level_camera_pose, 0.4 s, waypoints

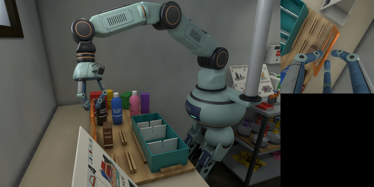R -175 223 505, 8 96 -26, -96 0 -28, 27, tips 0 -21 147, 19 11 147, -18 11 147. Base. Camera 455, 0 33 94, 100 0 0
R456556376508596474404500472027t500500500i500500500m500500500 B500500500

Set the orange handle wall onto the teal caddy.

R456559376508596474404500472026
